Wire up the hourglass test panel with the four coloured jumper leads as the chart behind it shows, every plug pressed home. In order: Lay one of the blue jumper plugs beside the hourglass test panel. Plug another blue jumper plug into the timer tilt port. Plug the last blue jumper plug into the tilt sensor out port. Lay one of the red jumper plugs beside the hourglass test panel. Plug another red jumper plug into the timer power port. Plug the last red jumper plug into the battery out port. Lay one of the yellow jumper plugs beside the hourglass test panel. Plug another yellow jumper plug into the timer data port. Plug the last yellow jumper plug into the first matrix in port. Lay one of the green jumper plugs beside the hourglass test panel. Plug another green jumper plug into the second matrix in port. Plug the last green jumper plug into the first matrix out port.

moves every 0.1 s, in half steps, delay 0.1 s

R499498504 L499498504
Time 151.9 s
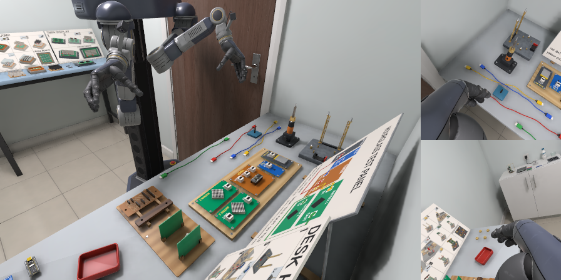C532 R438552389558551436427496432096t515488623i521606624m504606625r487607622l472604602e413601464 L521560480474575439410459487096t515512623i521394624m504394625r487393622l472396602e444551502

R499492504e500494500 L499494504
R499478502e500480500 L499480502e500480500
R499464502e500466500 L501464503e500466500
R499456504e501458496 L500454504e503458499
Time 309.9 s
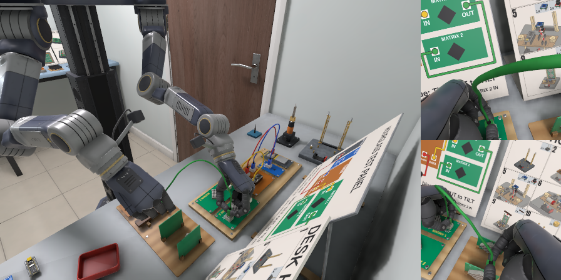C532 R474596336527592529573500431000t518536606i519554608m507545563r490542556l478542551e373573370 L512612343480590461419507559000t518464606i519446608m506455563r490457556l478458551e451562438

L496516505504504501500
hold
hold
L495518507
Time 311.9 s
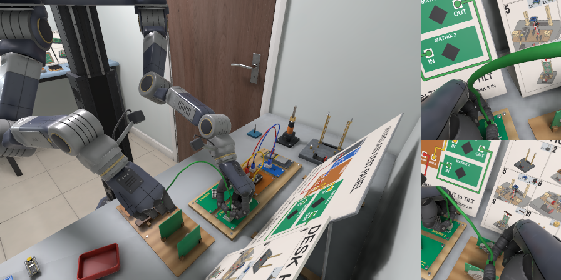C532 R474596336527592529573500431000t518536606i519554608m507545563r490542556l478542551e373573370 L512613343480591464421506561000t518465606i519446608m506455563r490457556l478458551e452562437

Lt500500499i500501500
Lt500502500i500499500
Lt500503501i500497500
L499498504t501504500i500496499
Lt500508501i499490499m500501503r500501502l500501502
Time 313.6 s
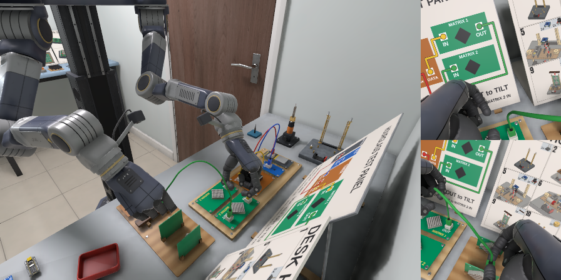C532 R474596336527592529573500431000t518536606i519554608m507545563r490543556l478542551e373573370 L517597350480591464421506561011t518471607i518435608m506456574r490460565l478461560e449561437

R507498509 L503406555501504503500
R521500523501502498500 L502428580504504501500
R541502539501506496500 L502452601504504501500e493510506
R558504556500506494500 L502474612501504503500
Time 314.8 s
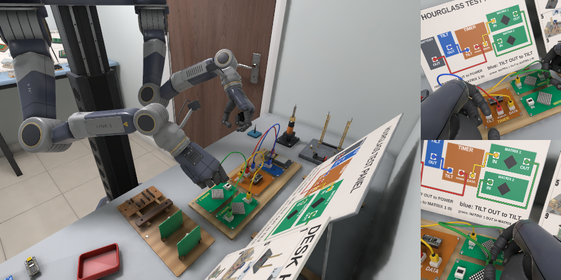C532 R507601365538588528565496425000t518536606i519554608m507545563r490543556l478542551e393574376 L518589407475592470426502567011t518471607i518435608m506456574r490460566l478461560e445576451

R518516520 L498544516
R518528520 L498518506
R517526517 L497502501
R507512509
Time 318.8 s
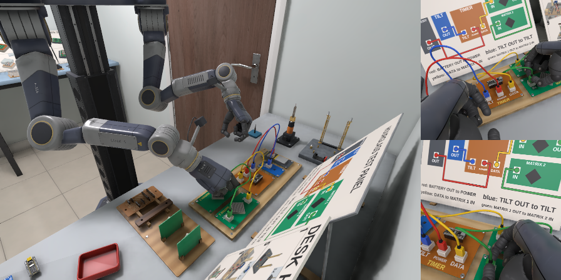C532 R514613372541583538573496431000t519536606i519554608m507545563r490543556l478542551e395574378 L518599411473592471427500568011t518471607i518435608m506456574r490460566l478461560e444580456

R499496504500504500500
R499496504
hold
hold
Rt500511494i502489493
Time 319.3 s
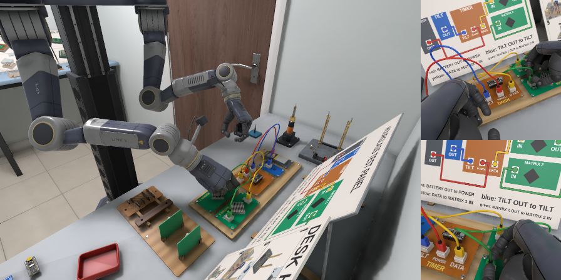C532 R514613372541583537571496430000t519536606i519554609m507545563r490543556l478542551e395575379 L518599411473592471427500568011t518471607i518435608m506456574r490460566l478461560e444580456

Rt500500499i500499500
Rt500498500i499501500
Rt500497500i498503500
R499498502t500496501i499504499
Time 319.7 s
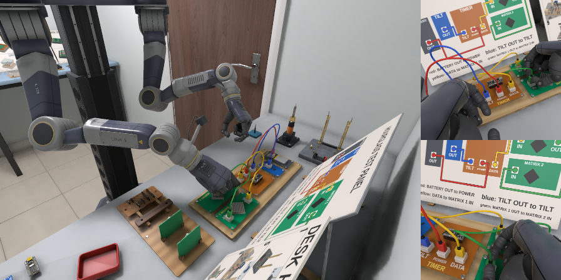C532 R514613372541583537571496430000t518535606i519555609m507545563r490543556l478542551e395575379 L518599411473592471427500568011t518471607i518435608m506456574r490460566l478461560e444580456

Rt500492501i499510499m500499503r500499502l500499501
Rt500495500m500499507r500498506l501498505
Rt499498500m500498507r500499504l500499504
Ri500502500m500499507r500497504l501498504
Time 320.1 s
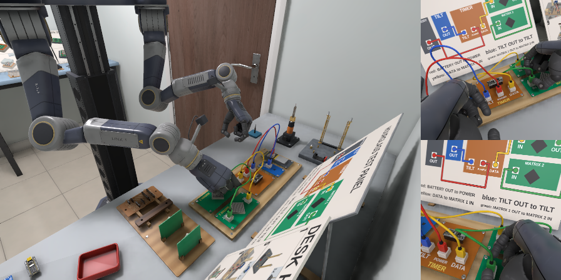C532 R514613372541583537571496430011t518528607i518563608m507544566r490542558l478540552e395575379 L518599411473592471427500568011t518471607i518435608m506456574r490460566l478461560e444580456

Rt499501500m500500505r500499505l500499504
R496494499l501499504e499494491 L503488525501500498500
R491484495 L512468569503500497500
R485468488r500500502 L518454599504500495500
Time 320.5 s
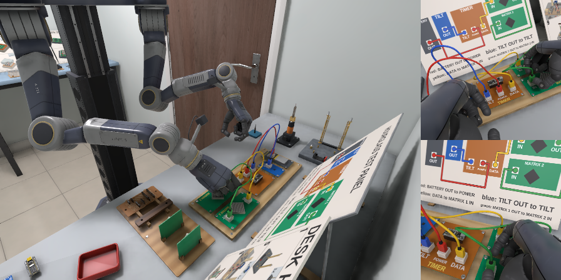C532 R514612372541583537571496430011t517529607i518565608m507543573r490540564l479539558e395574378 L519598413473592472427500568011t518471607i518435608m506456574r490460566l478461560e444580457

R479454481l500500501 L520450606504502495500e545492494
R461446485499500504500m499500501r500500501 L515462583503502497500e542488490
R436446499495500509500 L507482537503500499500
R420450514491498512500 L499494508
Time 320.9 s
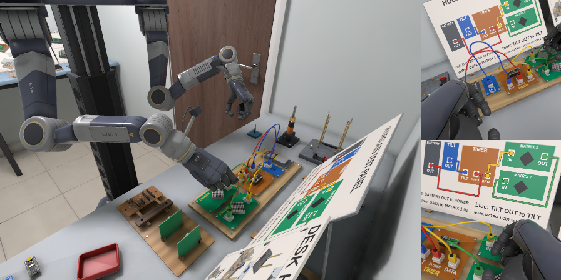C532 R509603369541584536571496430011t517529607i518565608m507544574r490540566l479539559e391574376 L523588434476594474427501569011t518471607i518435608m506456574r490460566l478461560e452579456

R413454525491498514500
R413458533492498514500e459512506
R414460536492498514500e464510505
R414462536491498514500e469510509
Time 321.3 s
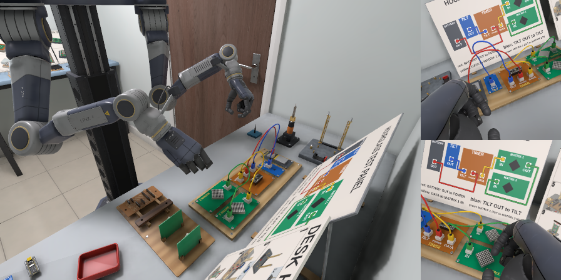C532 R490593373533589531572498430011t517529607i518565608m506544574r490540566l479539560e381578378 L523588435476594475427500569011t518471607i518435608m506456574r490460566l478461560e453578456

R412464535490498515500
R432472528493498512500
R469486514
R492498503
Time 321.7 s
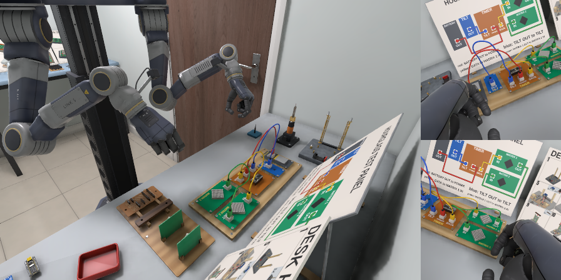C532 R472585379525594525572499431011t517529607i518565608m506544574r490540566l479539560e374580380 L523588435476594475427500569011t518471607i518435608m506456574r490460566l478461560e453578456

hold
R499500502
hold
hold
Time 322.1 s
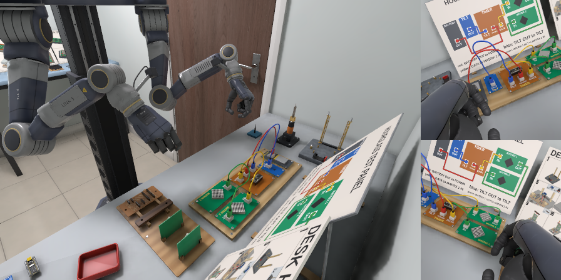C532 R472585379523594525573500431011t517529607i518565608m506544574r490540566l479539560e374580380 L523588434476594475427500569011t518471607i518435608m506456574r490460566l478461560e453578456

R499500504
R499500504
hold
hold
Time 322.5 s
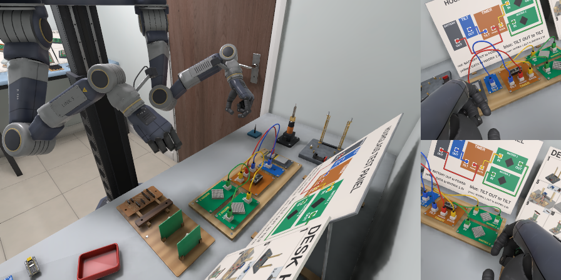C532 R472585380523594525573500431011t517529607i518565608m506544574r490540566l479539560e374580380 L523588435476594475427500569011t518471607i518435608m506456574r490460566l478461560e453578456

hold
hold
hold
hold
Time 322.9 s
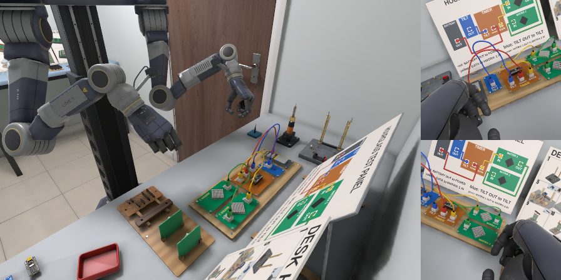C532 R472585380523594525573500431011t517529607i518565608m506544574r490540566l479539560e374580380 L523588435476594475427500569011t518471607i518435608m506456574r490460566l478461560e453578456

done
